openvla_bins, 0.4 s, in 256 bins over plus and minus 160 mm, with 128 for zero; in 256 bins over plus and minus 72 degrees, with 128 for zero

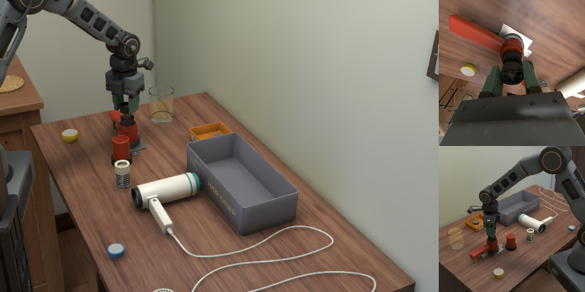R -266 -115 1714, -3 86 51, 91 23 -34, 38. Base. Camera 919, 3 -86 -51

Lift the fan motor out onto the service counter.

130 121 124 128 128 128 93 128 128 128
